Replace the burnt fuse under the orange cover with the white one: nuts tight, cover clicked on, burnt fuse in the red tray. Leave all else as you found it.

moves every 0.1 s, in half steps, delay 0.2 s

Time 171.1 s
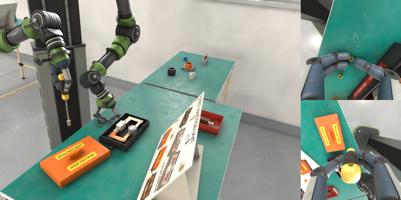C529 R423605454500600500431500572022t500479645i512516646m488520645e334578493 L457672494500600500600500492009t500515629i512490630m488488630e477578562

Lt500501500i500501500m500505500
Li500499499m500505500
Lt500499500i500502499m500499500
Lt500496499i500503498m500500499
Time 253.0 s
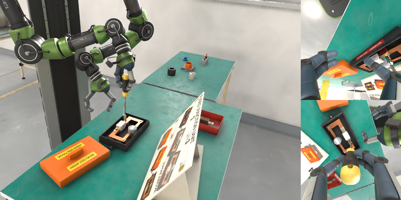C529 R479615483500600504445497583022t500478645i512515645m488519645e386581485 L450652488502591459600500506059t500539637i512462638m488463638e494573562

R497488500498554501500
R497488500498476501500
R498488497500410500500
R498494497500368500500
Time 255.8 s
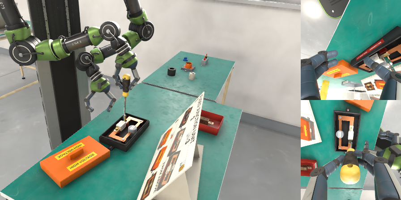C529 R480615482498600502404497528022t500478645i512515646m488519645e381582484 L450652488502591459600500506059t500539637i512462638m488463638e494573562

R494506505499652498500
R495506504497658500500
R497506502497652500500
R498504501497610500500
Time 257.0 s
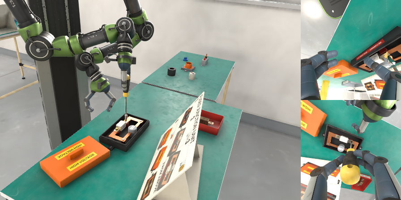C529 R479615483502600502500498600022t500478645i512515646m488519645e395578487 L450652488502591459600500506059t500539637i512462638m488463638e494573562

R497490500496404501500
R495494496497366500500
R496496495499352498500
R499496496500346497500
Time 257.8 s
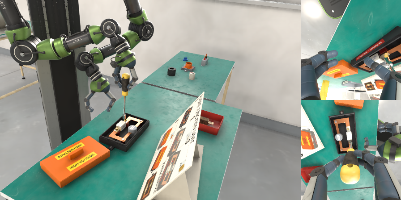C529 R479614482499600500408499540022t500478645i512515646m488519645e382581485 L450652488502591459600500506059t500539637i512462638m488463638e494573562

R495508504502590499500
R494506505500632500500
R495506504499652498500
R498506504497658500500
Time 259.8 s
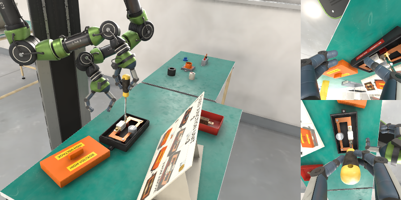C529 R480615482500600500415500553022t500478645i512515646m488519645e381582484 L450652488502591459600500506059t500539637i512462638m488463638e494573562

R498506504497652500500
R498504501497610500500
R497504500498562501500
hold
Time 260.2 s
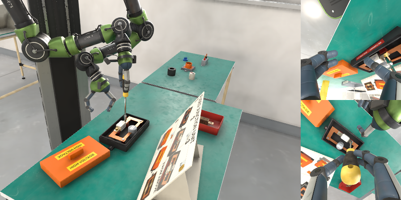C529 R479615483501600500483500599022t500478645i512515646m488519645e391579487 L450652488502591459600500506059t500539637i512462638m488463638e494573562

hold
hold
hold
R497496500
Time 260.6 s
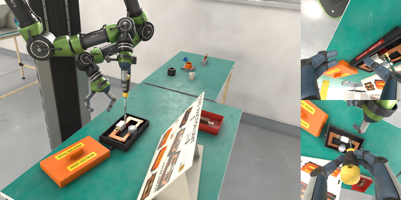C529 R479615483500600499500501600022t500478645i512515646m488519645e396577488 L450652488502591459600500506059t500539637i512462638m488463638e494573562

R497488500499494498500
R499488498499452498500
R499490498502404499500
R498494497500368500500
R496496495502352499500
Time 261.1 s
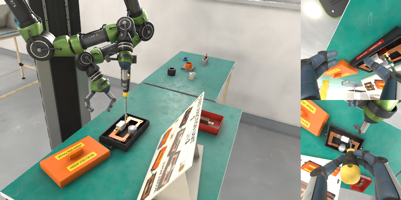C529 R480614483501600499494501600022t500478645i512515646m488519645e395578488 L450652488502591459600500506059t500539637i512462638m488463638e494573562

R499496496500346497500
R502498496500352497500
R503506498499394496500
R502512499499450496500
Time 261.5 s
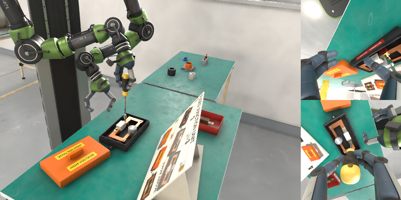C529 R479614482499600501425499566022t500478645i512515646m488519645e384581485 L450652488502591459600500506059t500539637i512462638m488463638e494573562

R498514501500528497500
R495508504500590497500
R494506505502632499500
R495506504499652498500
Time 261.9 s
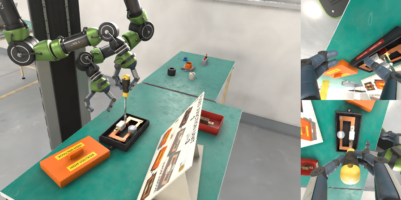C529 R480615482500600500405500531022t500478645i512515646m488519645e380582484 L450652488502591459600500506059t500539637i512462638m488463638e494573562

R498506504497658500500
R498504504497652500500
R498496501497610500500
R497488500498554501500
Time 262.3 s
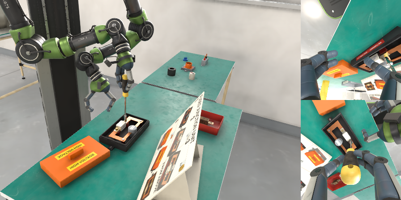C529 R479616483501600501454500589022t500478645i512515646m488519645e388580486 L450652488502591459600500506059t500539637i512462638m488463638e494573562

R498488497498476501500
R498488497500412500500
R495494496500370500500
R498496497500352500500
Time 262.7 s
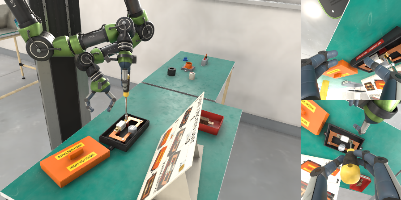C529 R480615483501600500493500600022t500478645i512515646m488519645e394578488 L450652488502591459600500506059t500539637i512462638m488463638e494573562

R500496497499346498500
R503498498500352497500
R503506498499394496500
R502514499501450494500
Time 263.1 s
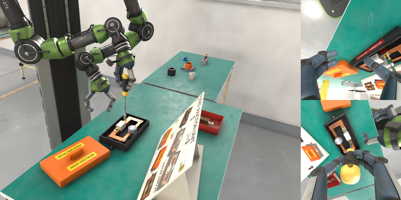C529 R479614482499600501425499566022t500478645i512515646m488519645e384581485 L450652488502591459600500506059t500539637i512462638m488463638e494573562

R498514501500526497500
R495508504502590499500
R494506505500632500500
R495506504499652498500
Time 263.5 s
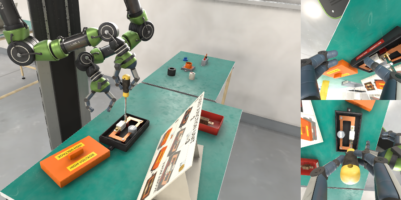C529 R480615482500600500405500531022t500478645i512515646m488519645e380582484 L450652488502591459600500506059t500539637i512462638m488463638e494573562

R498506504497658500500
R498504504497652500500
R498496501497610500500
R497488500498554501500
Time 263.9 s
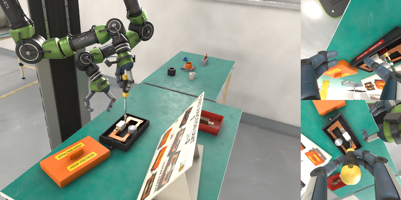C529 R479616483501600501454500589022t500478645i512515646m488519645e388580486 L450652488502591459600500506059t500539637i512462638m488463638e494573562

R496488498498476501500
R498488497500412500500
R495494496500370500500
R498496497500352500500
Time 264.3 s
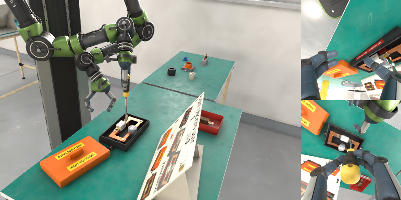C529 R480615483501600500493500600022t500478645i512515646m488519645e394578488 L450652488502591459600500506059t500539637i512462638m488463638e494573562

R500496497499346498500i500480491m500478491
R503498498500352497500
R503506498499394496500
R502514499501450494500
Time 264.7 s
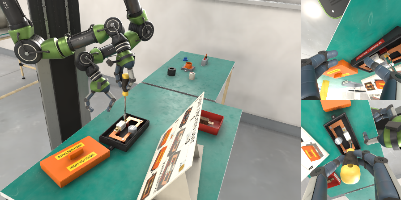C529 R479614482499600501425499566022t500478645i512515646m488519645e384581485 L450652488502591459600500506059t500539637i512462638m488463638e494573562

R498514501500528497500
R495508504502590499500
R494506505500632500500
R495506504499650498500
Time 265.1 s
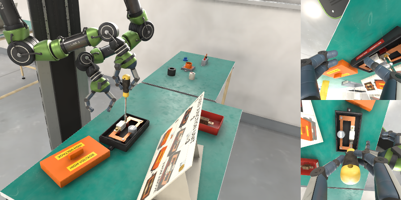C529 R480616482500600500405500532022t500478645i512515645m488519645e380582484 L450652488502591459600500506059t500539637i512462638m488463638e494573562

R497506502497658500500
R498504504497652500500
R497496502497610500500
R497488500498554501500
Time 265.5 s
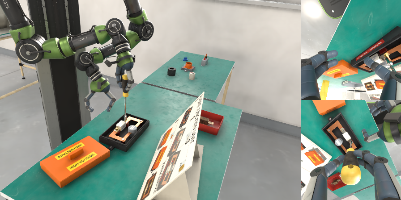C529 R479616483501600501454500589022t500479645i512515645m488519645e388580486 L450652488502591459600500506059t500539637i512462638m488463638e494573562

R496488498498476501500
R498488497500412500500
R496494498500370500500
R498496497500352500500
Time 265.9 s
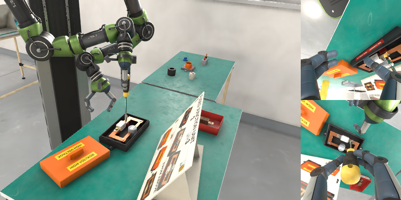C529 R480615483501600500493500600022t500478645i512515645m488519645e394578488 L450652488502591459600500506059t500539637i512462638m488463638e494573562

R500496497499346498500
R503498498500352497500
R503506498499394496500
R503514498499450496500
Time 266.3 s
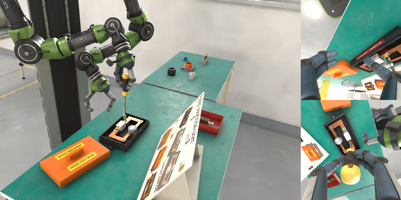C529 R479614482499600501425499566022t500478645i512515645m488519645e384581485 L450652488502591459600500506059t500539637i512462638m488463638e494573562

R497514500500528497500
R495508504502590499500
R494506505500632500500
R495506504499650498500
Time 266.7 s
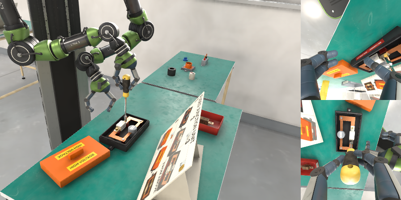C529 R480616482500600500405500532022t500478645i512515645m488519645e380582484 L450652488502591459600500506059t500539637i512462638m488463638e494573562

R496506505497658500500
R498504504497652500500
R498496501497610500500
R497488500497554500500
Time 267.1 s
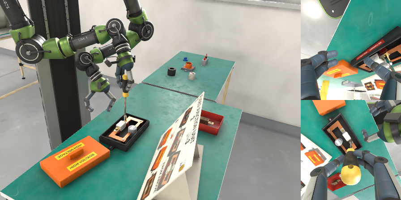C529 R479616483501600501454500589022t500479645i512515645m488519645e388580486 L450652488502591459600500506059t500539637i512462638m488463638e494573562

R496488498498476501500
R496488498500412500500
R496494498500370500500
R498496497500352500500
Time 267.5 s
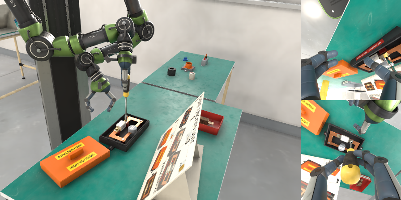C529 R480615483501600499493501600022t500478645i512515645m488519645e394578488 L450652488502591459600500506059t500539637i512462638m488463638e494573562

R499496496499346498500
R502498496500352497500
R505506496499394496500
R503514498501450494500
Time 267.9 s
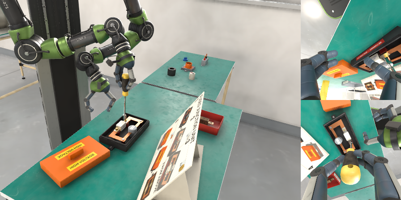C529 R479614483499600501425499566022t500478645i512515645m488519645e384581485 L450652488502591459600500506059t500539637i512462638m488463638e494573562

R498514501500528497500
R495508504502590499500
R492506506500632500500
R495506504499650498500
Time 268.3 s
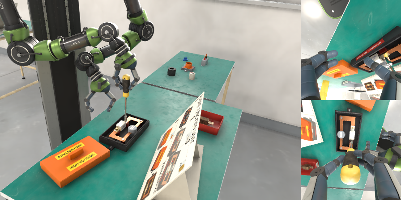C529 R480616482501600500405500532022t500478645i512515645m488519645e380582484 L450652488502591459600500506059t500539637i512462638m488463638e494573562

R496506505497658500500
R498506504497652500500
R498504501497610500500
R497504500498562501500
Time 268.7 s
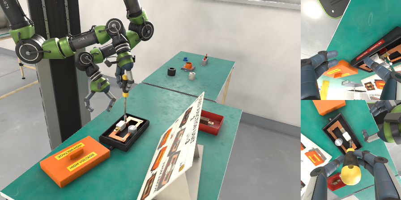C529 R479616483501600501454500589022t500479645i512515645m488519645e388580486 L450652488502591459600500506059t500539637i512462638m488463638e494573562

hold
hold
hold
hold
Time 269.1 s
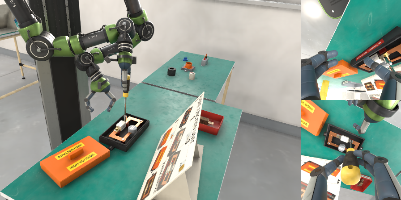C529 R480616483501600499499501600022t500479645i512515645m488519645e395578488 L450652488502591459600500506059t500539637i512462638m488463638e494573562

R497496500
R497488500499494498500
R499488498500452497500
R498490497502404499500
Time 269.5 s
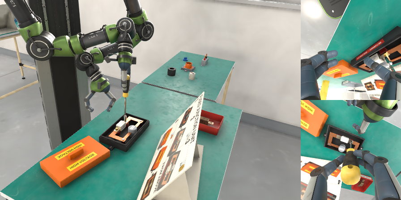C529 R479616483501600499500501600022t500478645i512515645m488519645e395578488 L450652488502591459600500506059t500539637i512462638m488463638e494573562

R498494497500368500500
R498496497500352500500
R499496496500346497500
R502498496500352497500
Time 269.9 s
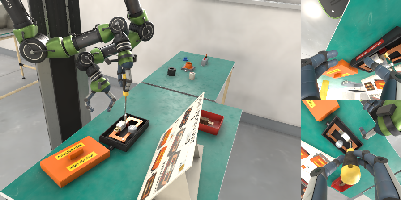C529 R480614483500600501450499587022t500478645i512515645m488519645e389580487 L450652488502591459600500506059t500539637i512462638m488463638e494573562

R503506498501394494500
R503512500501450494500
R498514501500528497500
R494508502500590500500
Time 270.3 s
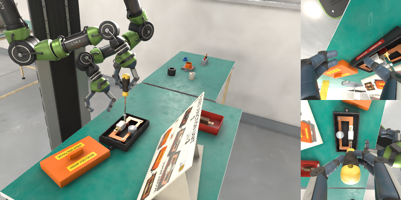C529 R480615482500600501404499529022t500478645i512515645m488519645e381582484 L450652488502591459600500506059t500539637i512462638m488463638e494573562

R492506503500632500500
R494506505499650498500
R496506505497658500500
R498504504497652500500
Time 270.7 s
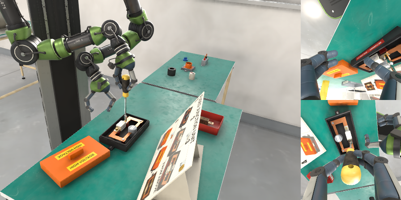C529 R479616482501600502428499569022t500479645i512515645m488519645e382581485 L450652488502591459600500506059t500539637i512462638m488463638e494573562

R498496501497610500500
R497488500498554501500
R499486498498476501500
R498488497498412501500
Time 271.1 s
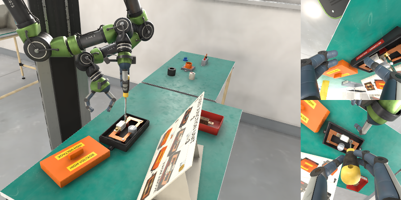C529 R479616483502600500494500600022t500478645i512515645m488519645e393578488 L450652488502591459600500506059t500539637i512462638m488463638e494573562

R498494497500370500500
R498496497500352500500
R500496497499346498500
R502498496500352497500
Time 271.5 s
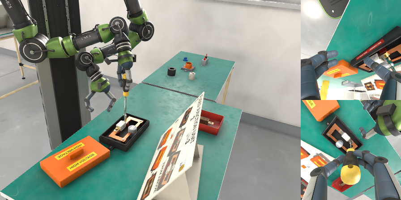C529 R479615483500600501450499587022t500478645i512515645m488519645e389580487 L450652488502591459600500506059t500539637i512462638m488463638e494573562

R503506498499394496500
R503514498501450494500
R498514501500528497500
R494508502502590499500
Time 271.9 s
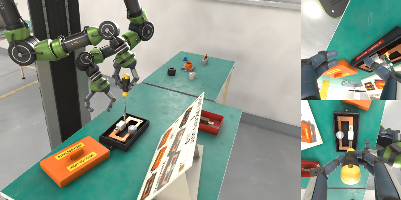C529 R480615482500600501404499530022t500478645i512515645m488519645e380582484 L450652488502591459600500506059t500539637i512462638m488463638e494573562

R492506506500632500500
R494506505499650498500
R496506505497658500500
R498504504497652500500
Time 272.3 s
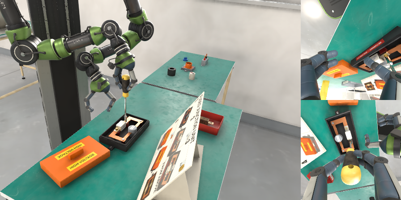C529 R479616482501600502428499569022t500479645i512515645m488519645e382581485 L450652488502591459600500506059t500539637i512462638m488463638e494573562

R498496501497610500500
R497488500498554501500
R499488498498476501500
R498488497500412500500
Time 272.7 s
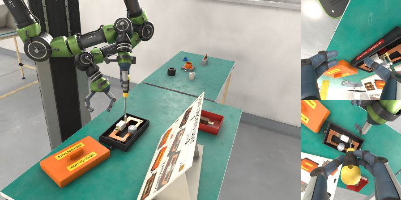C529 R479616483502600500494500600022t500478645i512515645m488519645e393578488 L450652488502591459600500506059t500539637i512462638m488463638e494573562

R498494497500368500500
R498496497500352500500
R500496497499346498500
R502498496500352497500
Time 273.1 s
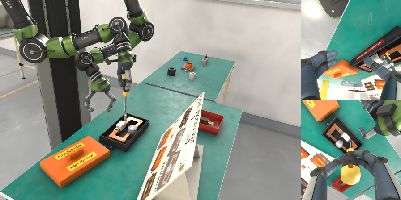C529 R479615483500600501450499587022t500478645i512515645m488519645e389580487 L450652488502591459600500506059t500539637i512462638m488463638e494573562

R503506498499394496500
R502512499501450494500
R498514501500528497500
R494508502502590499500
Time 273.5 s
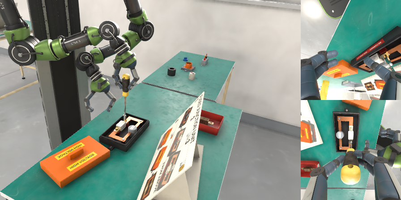C529 R480615482500600501404499530022t500478645i512515645m488519645e380582484 L450652488502591459600500506059t500539637i512462638m488463638e494573562

R494506505500632500500
R495506504499650498500
R496506505497658500500
R498504504497652500500
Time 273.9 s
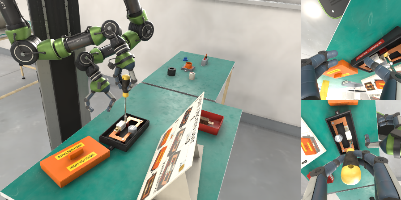C529 R479616482501600502428499569022t500479645i512515645m488519645e382581485 L450652488502591459600500506059t500539637i512462638m488463638e494573562

R498496501497610500500
R497488500498554501500
R497488500498476501500
R498488497500412500500
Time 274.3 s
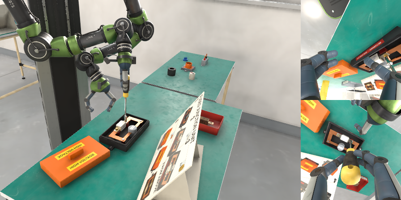C529 R479616483502600500494500600022t500478645i512515645m488519645e393578488 L450652488502591459600500506059t500539637i512462638m488463638e494573562

R498494497500368500500
R498496497500352500500
R500496497499346498500
R502498496500352497500
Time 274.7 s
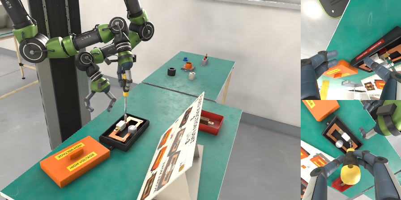C529 R479615483500600501450499587022t500478645i512515645m488519645e389580487 L450652488502591459600500506059t500539637i512462638m488463638e494573562

R503506498499394496500
R502512499501450494500
R498514501500528497500
R494508502502590499500
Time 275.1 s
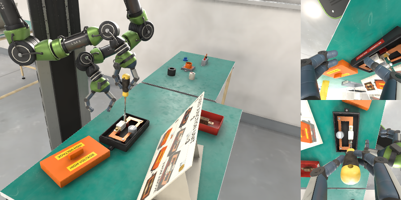C529 R480615482500600501404499530022t500478645i512515645m488519645e380582484 L450652488502591459600500506059t500539637i512462638m488463638e494573562

R494506505500632500500
R495506504499650498500
R498506504497658500500
R498504504497652500500
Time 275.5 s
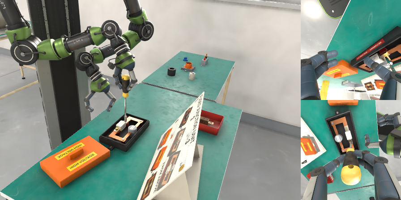C529 R479616482501600502428499569022t500479645i512515645m488519645e382581485 L450652488502591459600500506059t500539637i512462638m488463638e494573562

R497504502497610500500
R497504500497562500500
hold
Rt500528487i500481492m500477490
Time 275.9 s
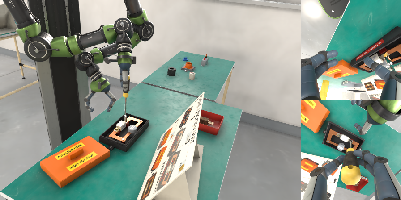C529 R480616483502600500494500600022t500479645i512515645m488519645e393578488 L450652488502591459600500506059t500539637i512462638m488463638e494573562

hold
hold
R498498501500494500500
R497492500500480500500
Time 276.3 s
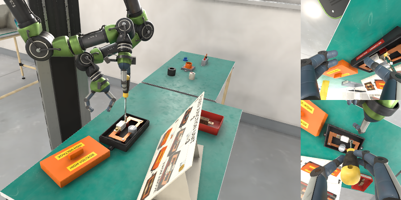C529 R479616483502600499500501600022t500479645i512515645m488519645e395578488 L450652488502591459600500506059t500539637i512462638m488463638e494573562

R499490498500440500500
R498492497500400500500
R498494497500370500500
R498496497500358500500
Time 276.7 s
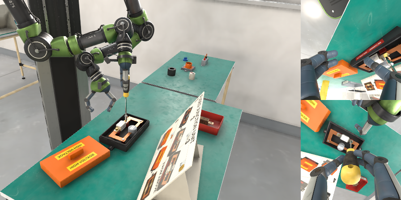C529 R480615483502600500481500598022t500479645i512515646m488519645e393578488 L450652488502591459600500506059t500539637i512462638m488463638e494573562

R500496497499354498500
R502496496500362497500
R503496498501400494500
hold
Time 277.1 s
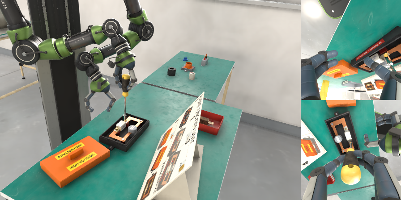C529 R479615482499600501417499555022t500479645i512515646m488519645e383581485 L450652488502591459600500506059t500539637i512462638m488463638e494573562

R500498500
hold
hold
hold
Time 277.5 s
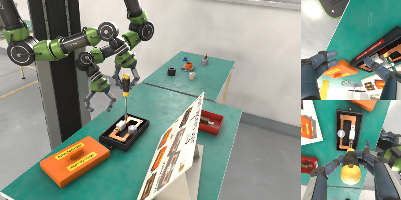C529 R480615482501600501403500525022t500479645i512515646m488519645e379582483 L450652488502591459600500506059t500539637i512462638m488463638e494573562

R497498500499500498500
R497500500497500500500
R497506502
R497512502498504501500
R497512502500524500500
